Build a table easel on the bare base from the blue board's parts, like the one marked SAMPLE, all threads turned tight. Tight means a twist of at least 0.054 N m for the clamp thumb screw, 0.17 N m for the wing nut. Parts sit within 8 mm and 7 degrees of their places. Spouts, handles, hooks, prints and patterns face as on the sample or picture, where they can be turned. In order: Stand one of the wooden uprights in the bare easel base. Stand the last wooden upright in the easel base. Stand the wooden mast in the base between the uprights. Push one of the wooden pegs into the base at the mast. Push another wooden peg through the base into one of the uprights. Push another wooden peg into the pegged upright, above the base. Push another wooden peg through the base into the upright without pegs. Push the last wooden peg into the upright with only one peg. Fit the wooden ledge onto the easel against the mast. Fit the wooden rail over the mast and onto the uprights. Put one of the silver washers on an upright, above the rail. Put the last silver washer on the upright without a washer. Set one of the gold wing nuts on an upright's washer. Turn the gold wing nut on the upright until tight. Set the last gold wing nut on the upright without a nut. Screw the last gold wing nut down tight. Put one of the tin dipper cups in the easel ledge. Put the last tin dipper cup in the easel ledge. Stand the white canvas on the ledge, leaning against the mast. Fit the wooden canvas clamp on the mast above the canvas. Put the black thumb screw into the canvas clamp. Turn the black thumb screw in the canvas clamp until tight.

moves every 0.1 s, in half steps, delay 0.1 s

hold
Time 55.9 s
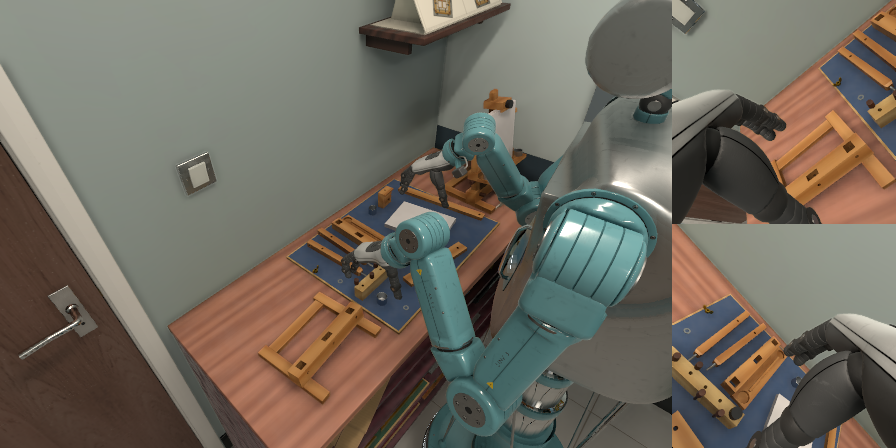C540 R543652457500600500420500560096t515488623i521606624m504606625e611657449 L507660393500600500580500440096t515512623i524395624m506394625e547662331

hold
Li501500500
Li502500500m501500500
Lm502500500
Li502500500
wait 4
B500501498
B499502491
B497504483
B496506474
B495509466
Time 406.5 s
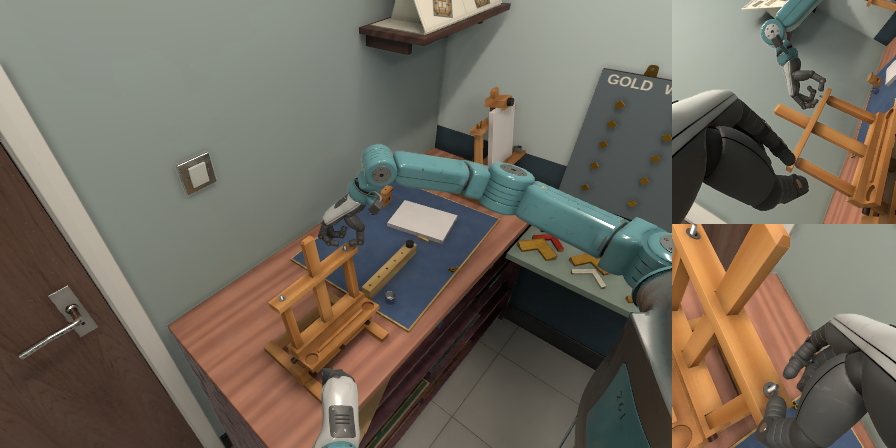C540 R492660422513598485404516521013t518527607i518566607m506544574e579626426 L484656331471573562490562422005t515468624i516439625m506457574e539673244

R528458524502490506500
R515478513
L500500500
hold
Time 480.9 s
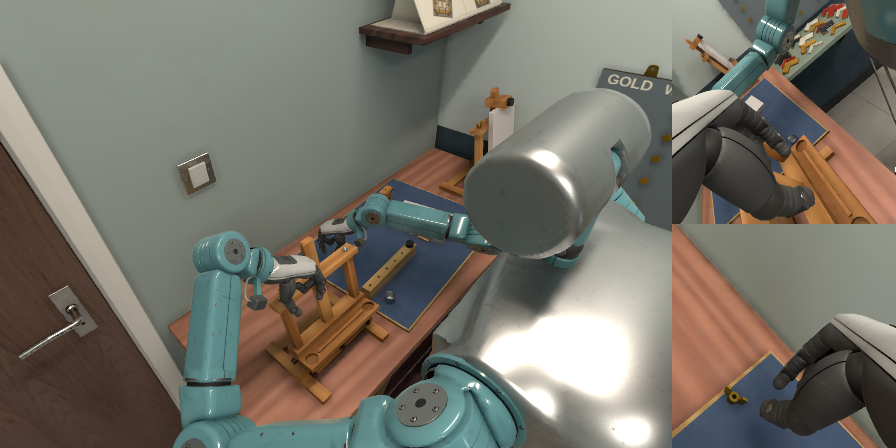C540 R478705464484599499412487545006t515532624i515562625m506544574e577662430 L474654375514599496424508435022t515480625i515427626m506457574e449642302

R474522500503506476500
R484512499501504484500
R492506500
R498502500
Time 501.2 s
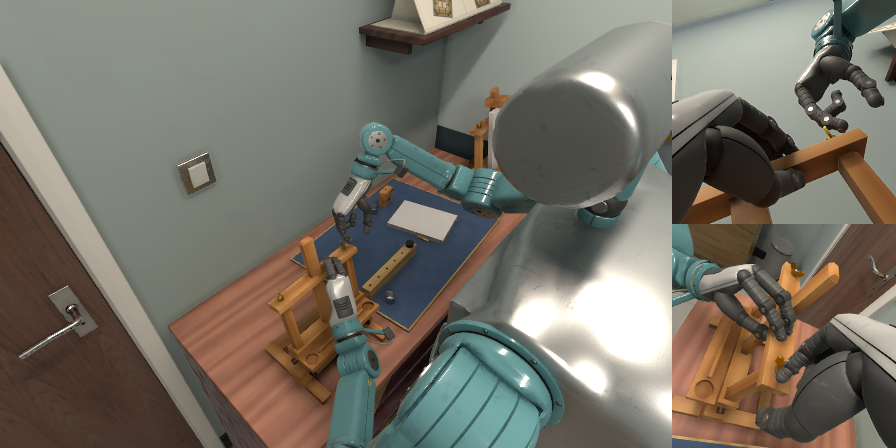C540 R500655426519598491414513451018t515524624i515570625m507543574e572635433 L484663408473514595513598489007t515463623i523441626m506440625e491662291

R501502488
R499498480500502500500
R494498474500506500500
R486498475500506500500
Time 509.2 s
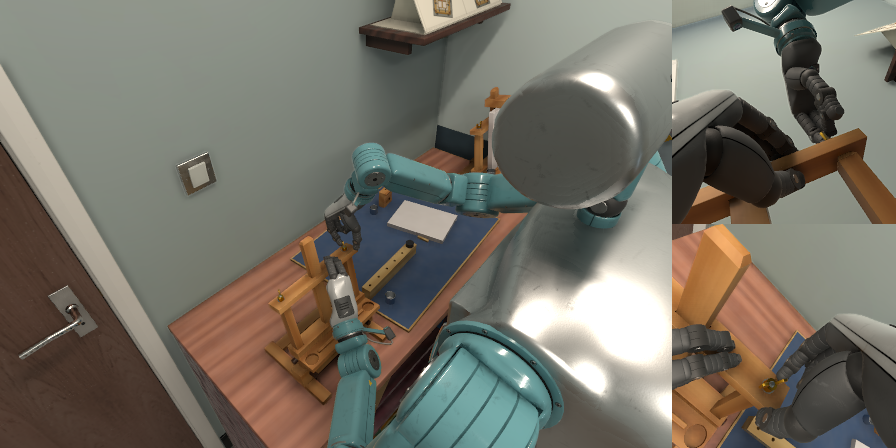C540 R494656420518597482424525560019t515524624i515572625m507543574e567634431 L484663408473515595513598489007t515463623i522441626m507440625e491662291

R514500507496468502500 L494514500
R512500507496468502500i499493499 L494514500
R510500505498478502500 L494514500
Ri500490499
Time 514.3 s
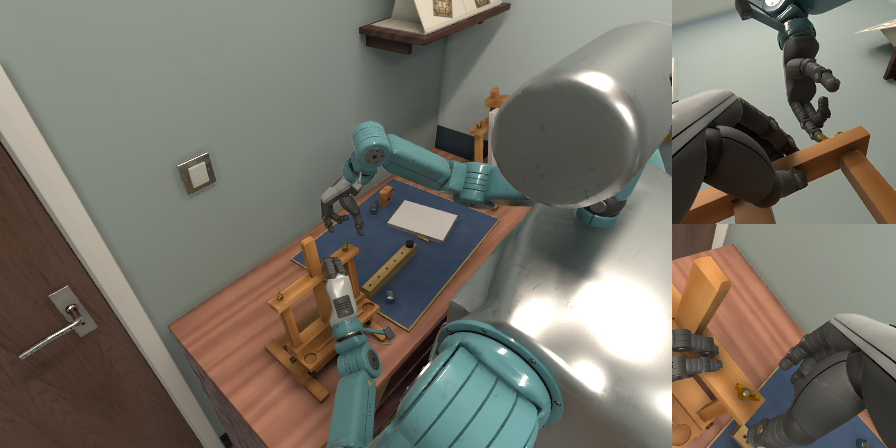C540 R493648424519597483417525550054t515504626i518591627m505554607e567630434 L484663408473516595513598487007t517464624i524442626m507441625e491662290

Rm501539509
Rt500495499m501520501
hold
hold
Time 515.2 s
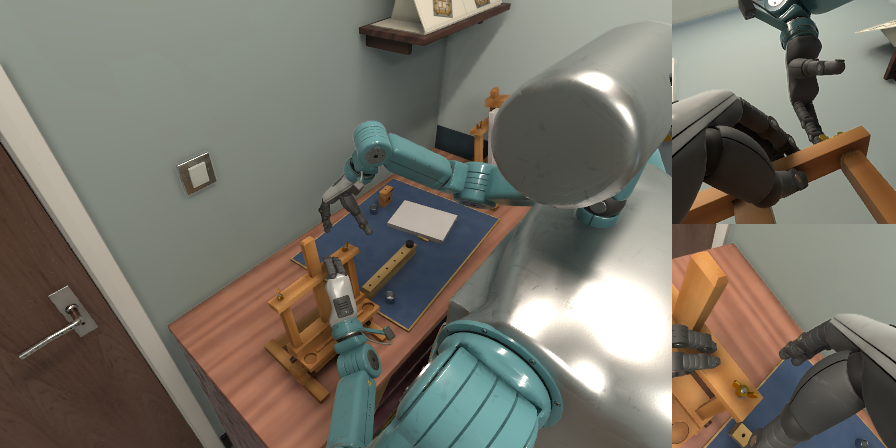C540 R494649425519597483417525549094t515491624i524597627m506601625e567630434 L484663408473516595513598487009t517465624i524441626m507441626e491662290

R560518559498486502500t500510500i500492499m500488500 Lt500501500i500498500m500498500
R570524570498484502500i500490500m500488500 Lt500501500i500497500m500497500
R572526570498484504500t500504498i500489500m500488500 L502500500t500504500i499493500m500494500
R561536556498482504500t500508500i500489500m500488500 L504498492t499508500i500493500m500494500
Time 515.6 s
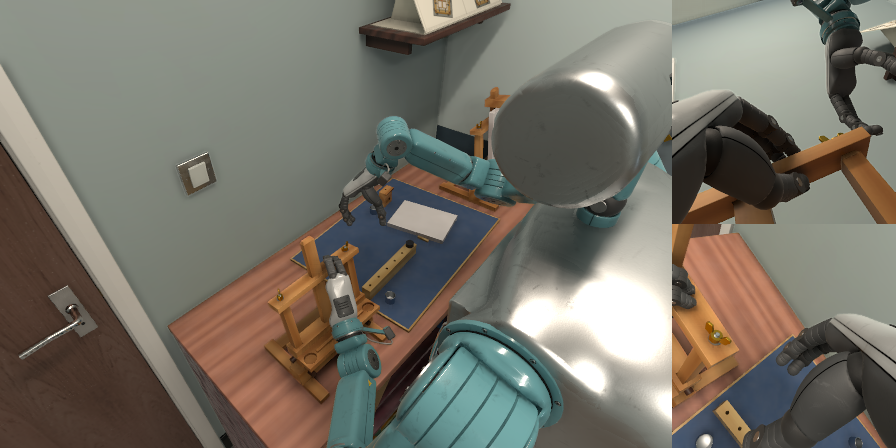C540 R507653438520597484412524540068t515504624i524586626m506587625e581632439 L484663408473516595513598487014t517468624i524439626m507438626e491662290

R546550539500478506500t500512500i500489500m500488500 L507498480
R523572511502472508500t500512500i500495500m500495500 L510496459t499504500
R505588488505468510500t500510500i500494500m500495500 L515490445498500500500e511500441
R494598474505466512500t500502499m500497499 L522480439492498496500t499499500i500500499e524500428
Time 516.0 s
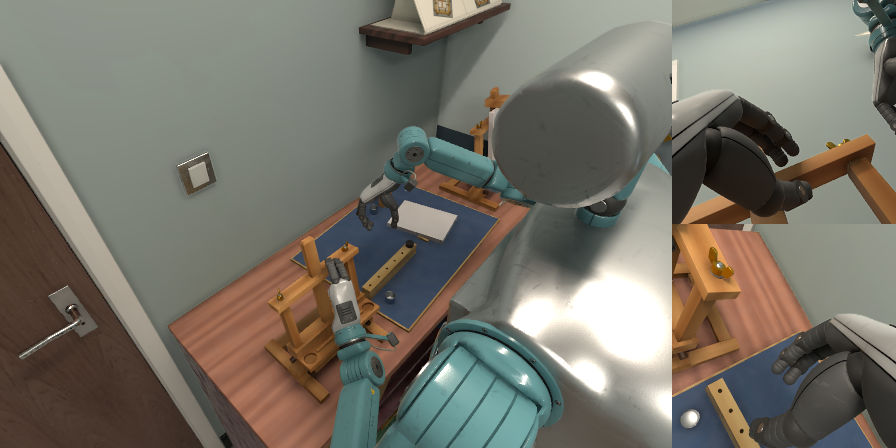C540 R515665444517598488405519524045t515515624i524575626m506575625e597636440 L486662402473516595514598487026t516474624i524432626m507433626e491662286

R492600472507466514500t501513498i499489498m500490498 L527474442486496493500
R492600472507468514500t500502500i500499500m500499500 L520480465490496495500
R496598472509468513500t500508499i500497499m500497499
R506592472511468513500t499498501i501505501m500504501 L500500500
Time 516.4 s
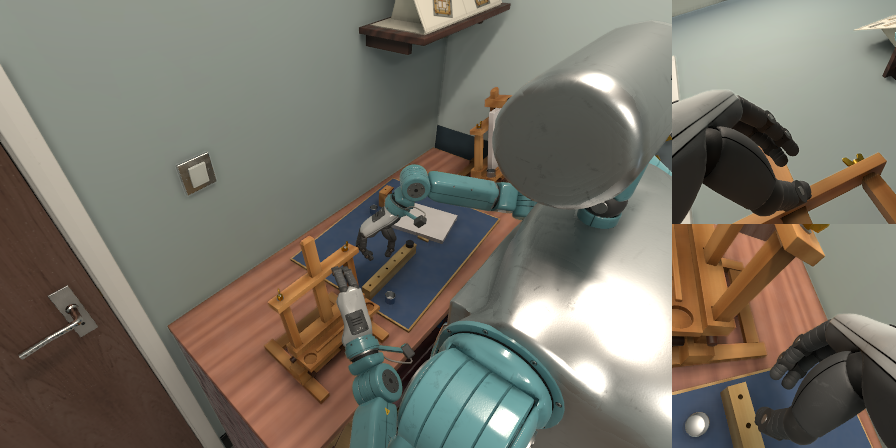C540 R513686438510599496400510500031t516523624i523569625m506570625e602643434 L490658392471524593517596480026t515474624i524433625m507433626e497662272

R520582471513470513500
R536568470517472511500
R544556471519476511500i500501500
R537538478515482509500
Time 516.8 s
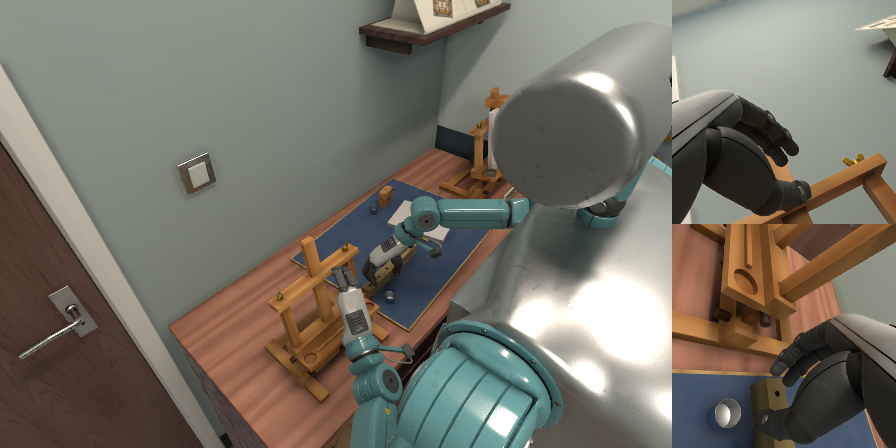C540 R518703432501600508402502479036t515522624i524572626m506572625e610647429 L490658392471524593517596480026t515474624i524433625m507433626e497662272

R523524487508488506500
R510512495
R504504498
R502500500500500500500
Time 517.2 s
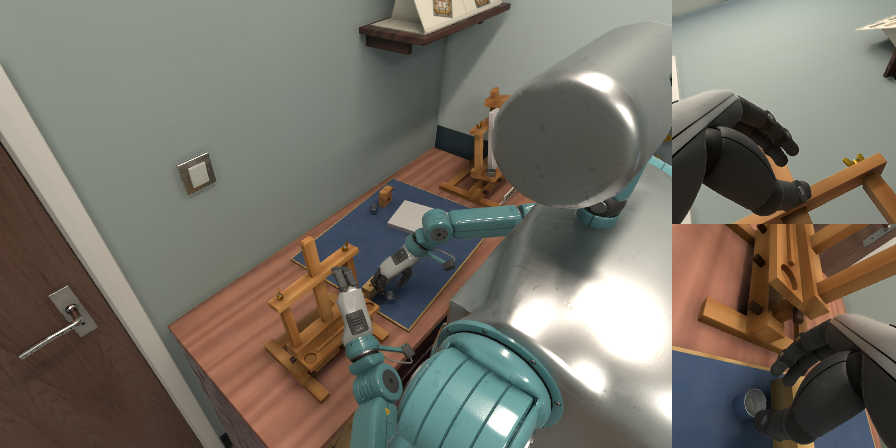C540 R522708430496599514404500472036t515521624i524572625m506572625e616648427 L490658392471524593517596480026t515474624i524433625m507433626e497662272

R500500500
hold
hold
R500512502
R498524504
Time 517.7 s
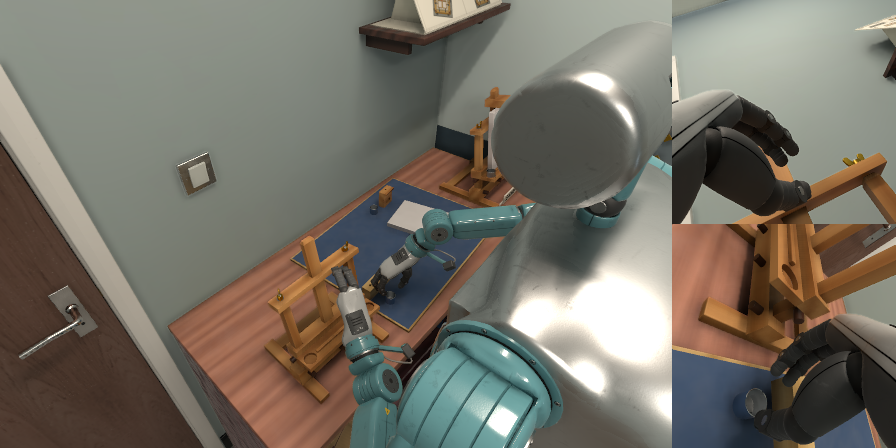C540 R522708430496599514404500472036t515521624i524572625m506572625e617648427 L490658392471524593517596480026t515474624i524433625m507433626e497662272

R498530504
R498532504
R500530504
R500524502
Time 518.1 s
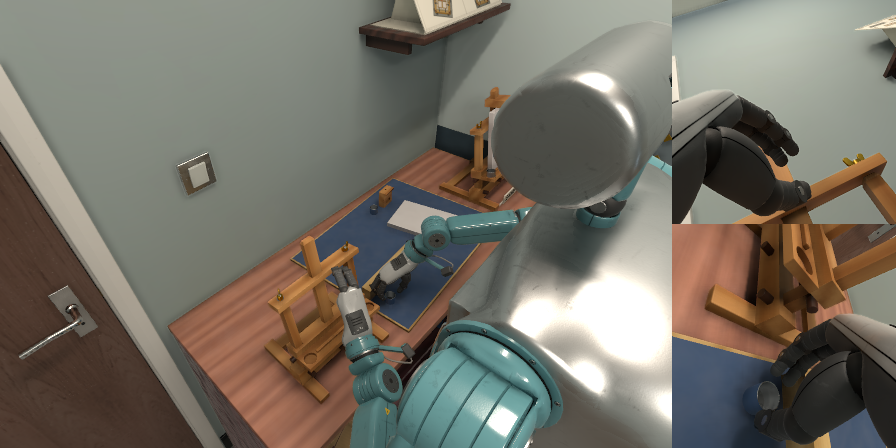C540 R522714431496599513404500472036t515521624i524572625m506572625e615649426 L490658392471524593517596480026t515474624i524433625m507433626e497662272

R498516502
R500510502
R500504500
R500502500
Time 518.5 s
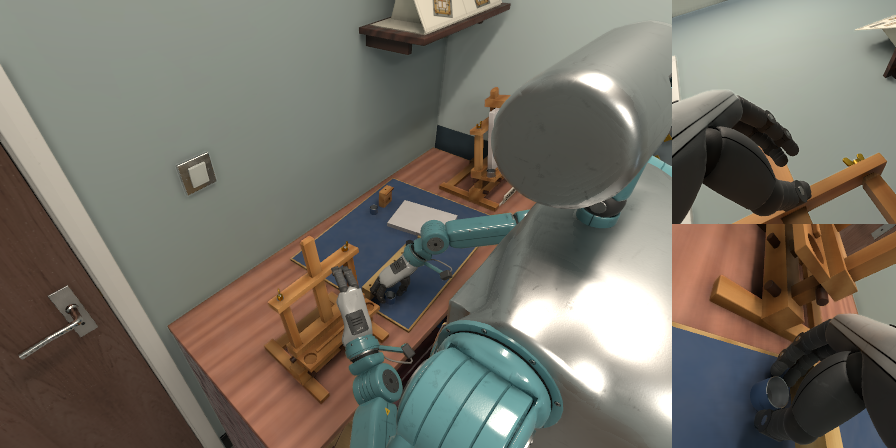C540 R522717432496599513404500472036t515521624i524572625m506572625e614650425 L490658392471524593517596480026t515474624i524433625m507433626e497662272

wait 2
Rt500503500i500497500m500497500
Rt500505500i500495500m500495500
Rt500505500i500495500
Rt500505500i500495500m500495500
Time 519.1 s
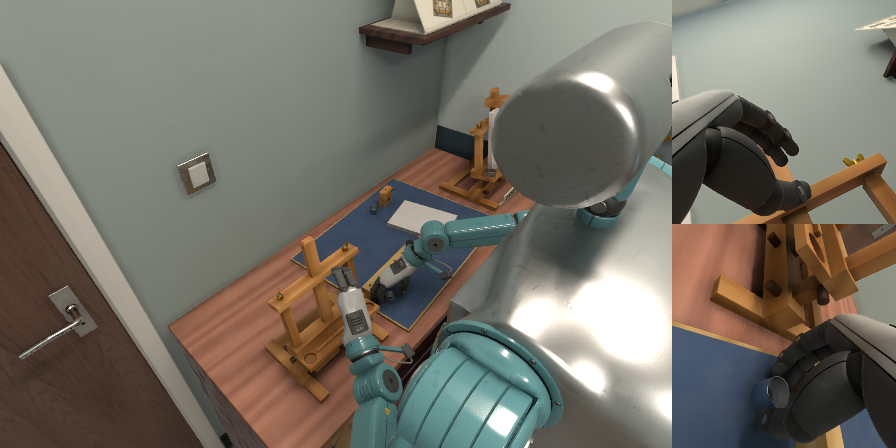C540 R522718432496599514404500472032t515524624i524570625m506570625e614650425 L490658392471524593517596480026t515474624i524433625m507433626e497662272

Rt500504500i500495500m500495500
Rt500504500i500494500m500495500
Rt500501500i500499500m500499500
Rt500505499i499498499m500499499
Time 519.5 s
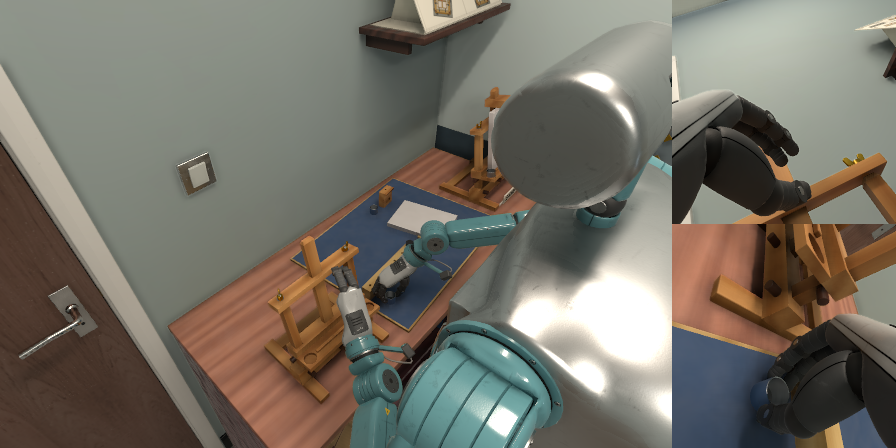C540 R521717432496599514404500472024t515527625i524565626m506565626e614650425 L490658392471524593517596480026t515474624i524433625m507433626e497662272

Rt501509497i499496498m500498498
hold
Rt501509498i499495499m500496499
hold
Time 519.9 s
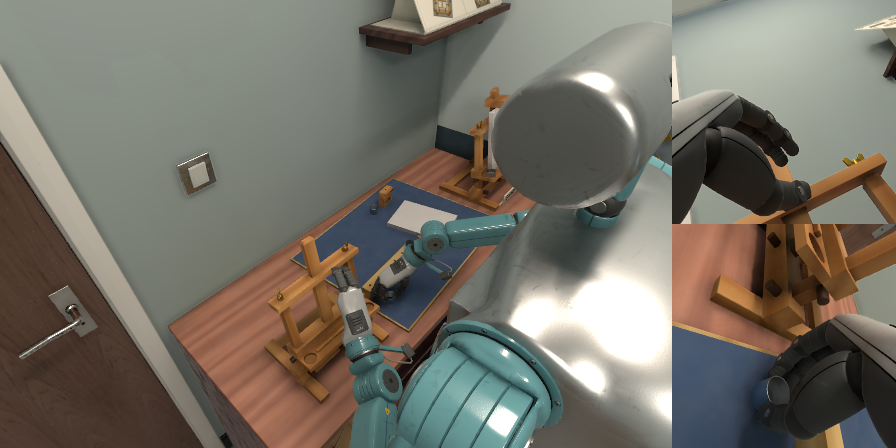C540 R522718432496599514404500472023t515528624i524566625m506565625e614650425 L490658392471524593517596480026t515474624i524433625m507433626e497662272

hold
R500490500i499494499 L497516480496498498500
R500480500 L492536458492494498500
R500462500 L488552437488488499500m499500500
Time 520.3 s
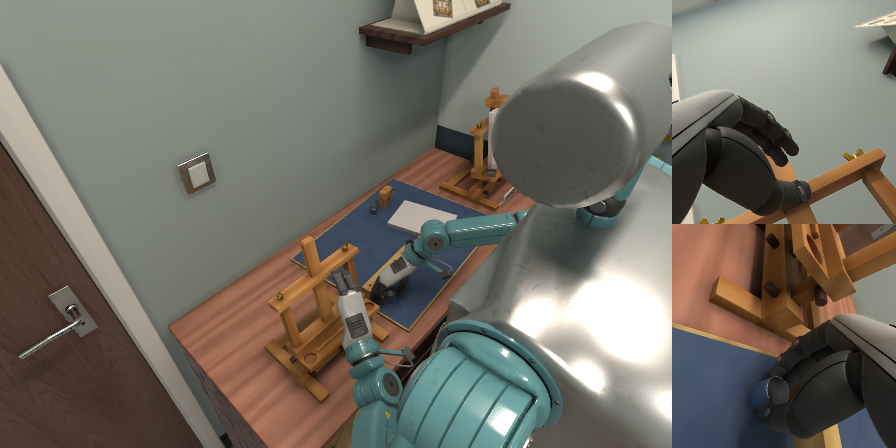C540 R522716432496599514404500472022t515528624i524565626m506565625e614650426 L489660389470526592518596478026t515474624i524433625m507433626e497661271

R500448500 L487560425486486499500
R500432504502498498500 L485564421484486499500
R501420510504498496500 L483566421484486497500
R499408514506496494500 L485564425484486497500
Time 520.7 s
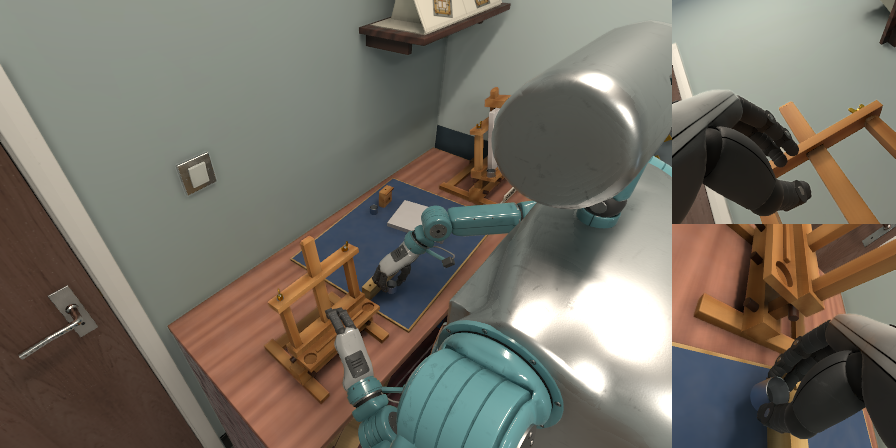C540 R522704432497599515404501471022t515528624i524565626m506565625e616647428 L486674373462536585522593470026t515474624i524433625m506433626e498657259

R499400520508494492500 L488558431486486499500
R499394524510492491500 L491544448490490499500
R501392524510492491500 L494528468494494498500
R501394522510494491500 L495514484496496500500
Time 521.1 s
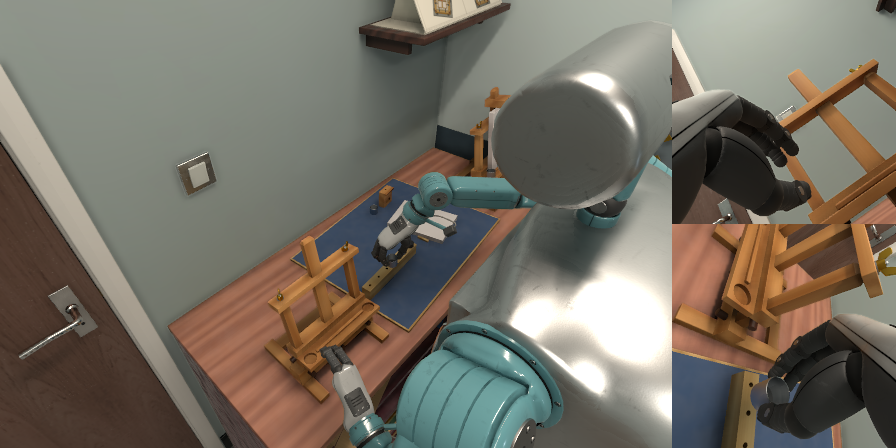C540 R522683437501598521406508467022t515528624i524565626m506565625e615640436 L483684360456543579525590465026t515474624i524433625m506433626e500653251

R501394522509494489500 L498506494498498500500
R499394524509492489500 L500500500
R499400520510492491500
R498428498510492491500
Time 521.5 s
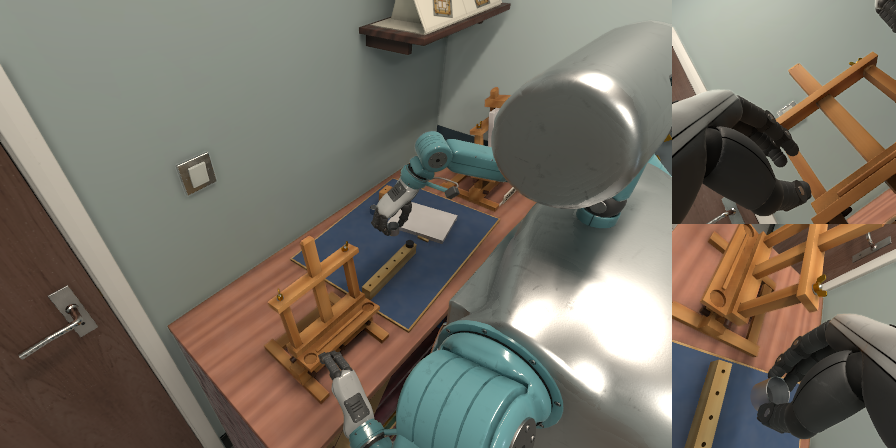C540 R522660442507596528409517463022t515528624i524565626m506565625e609631443 L483686359455544578526590464026t515474624i524433625m506433626e500652250

R496462470507492490500
R494504438503492488500
R491536414501492488500
R490552404501490490500
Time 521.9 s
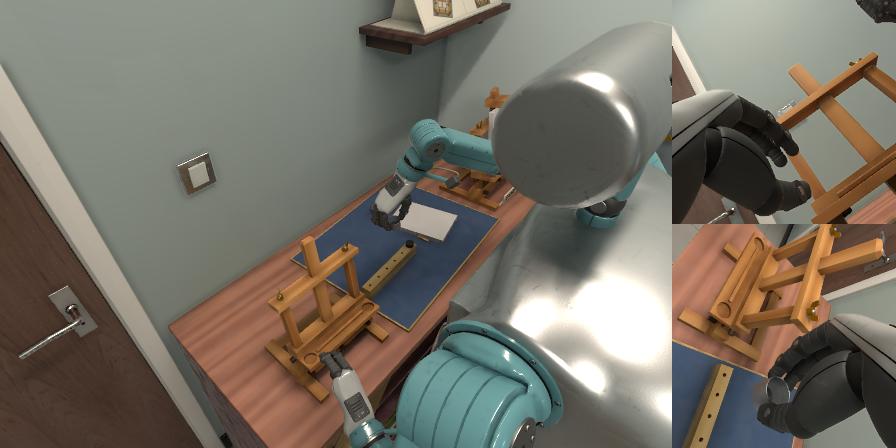C540 R522655433512594533413526459022t515528624i524565626m506565625e601627445 L483686359455544578526589464026t515474624i524433625m506433626e500653250

R486552405499490490500
R473548411496494494500
R455544419492496498500
R438540428488498503500
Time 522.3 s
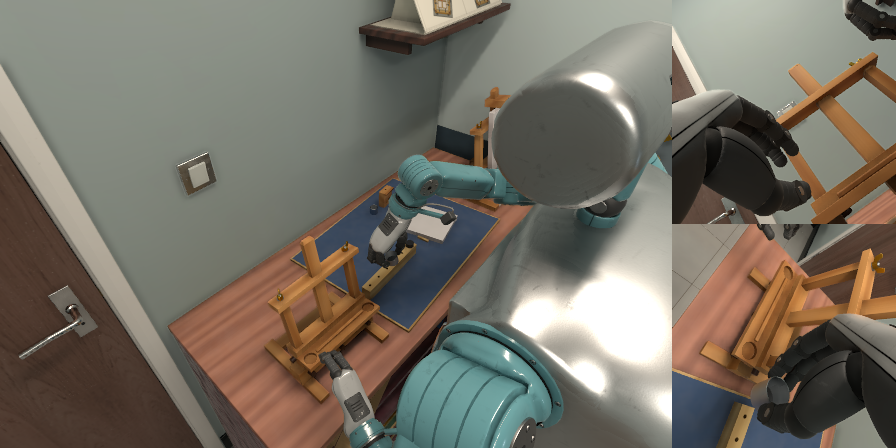C540 R517665414516593532417530454022t515528624i524565626m506565625e591635440 L483686359455544578526589464026t515474624i524433625m506433626e500653250

R426536434486498505500
R420532437484500507500
R418532437485500509500
R418534437485500509500
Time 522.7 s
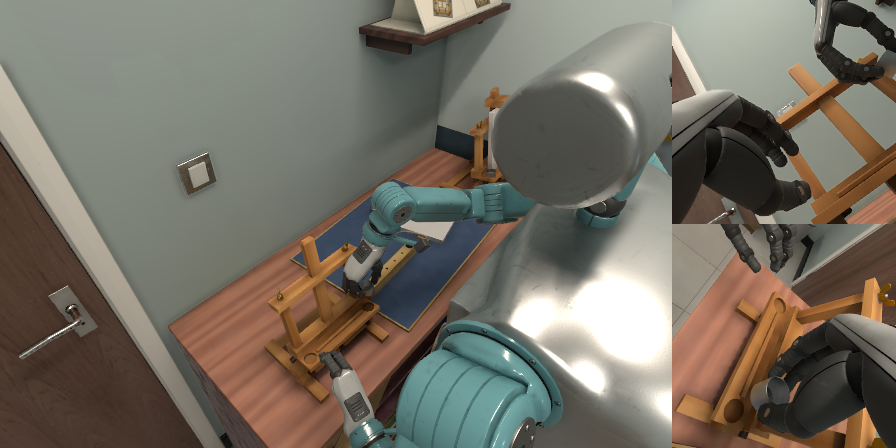C540 R501673400513597523416523451022t515528624i524565626m506565625e578641431 L483686359455544578526589464026t515474624i524433625m506433626e500653250

R418534437485500509500
R420534437485500509500
R420532439485500509500
R422532441485500509500
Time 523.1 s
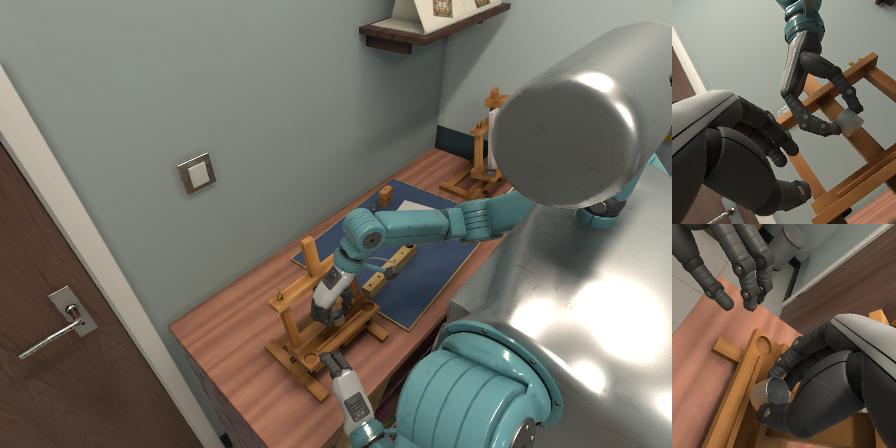C540 R484680385508599512415513448022t515528624i524565626m506565625e566644420 L483686359455544578526589464026t515474624i524433625m506433626e500653250

R427530444487500509500
R445522457490500507500e464490470
R464514474494500506500e475484491
R483506491496500504500e490488501
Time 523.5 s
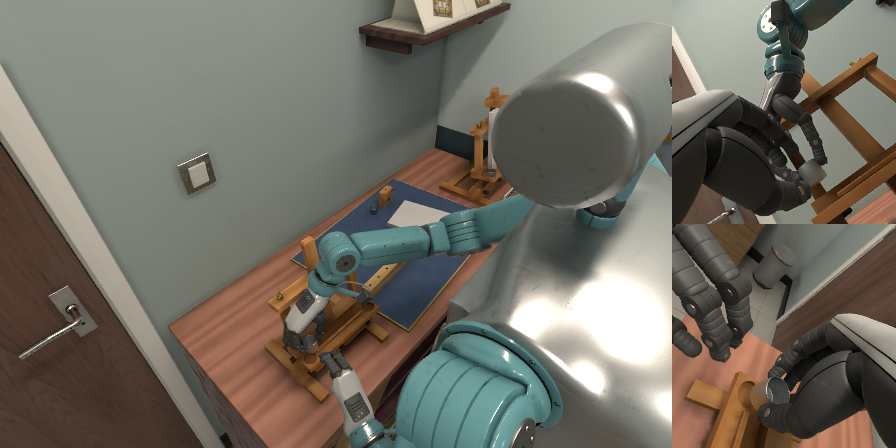C540 R470686375503600504415505448022t515528624i524565626m506565625e556644410 L483686359455544578526590464026t515474624i524433625m506433626e500653250

Re498496502
hold
hold
R500504500
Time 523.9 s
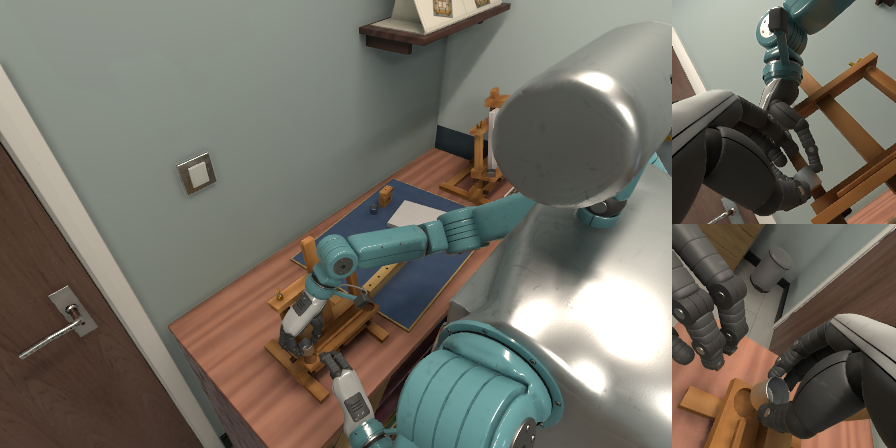C540 R469686374502600503415503448022t515528624i524565626m506565625e555642410 L483686359455544578526590464026t515474624i524433625m506433626e500653250

R502510500e500496506
R502518500498500500500e501496510
R502522502496502500500e502498508
R504524500496502498500
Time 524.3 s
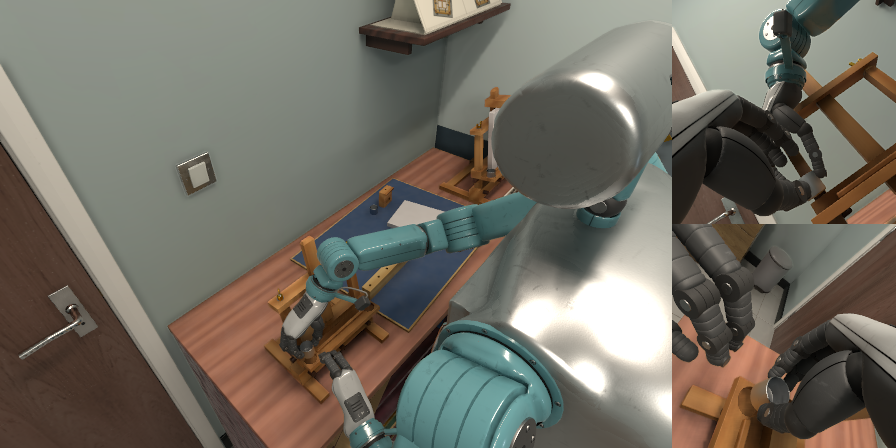C540 R469689374502600502415502448022t515528624i524565626m506565625e555642411 L483686359455544578526589464026t515474624i524433625m506433626e500652250

R506522498496500498500
R504520498
R502514500
R500508500
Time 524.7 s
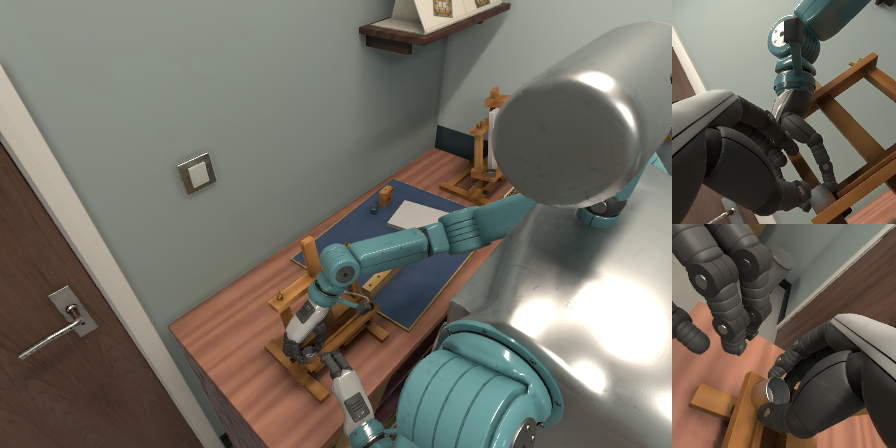C540 R470693373503600499415502448022t515528624i524565626m506565625e556643411 L483686359455544578526589464026t515474624i524433625m506433626e500652250

R500506500
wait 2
R500504502t500507498i500496498m500498499
R500502502t500503500i500498500m500499500
Rt500499500i500501500m500501500
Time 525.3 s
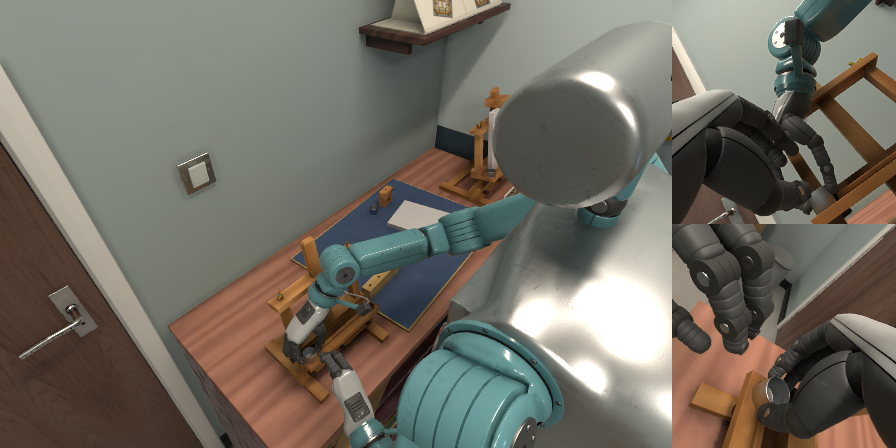C540 R470694373503600499415502448022t515528624i524565626m506564625e556643411 L483686359455544578526590464026t515474624i524433625m506433626e500652250

R500500502m500501500
Rt500498500i499502500m500502500
R500498502t500497500i500502500m500502500
R500484502t500495500i500505500m500505500
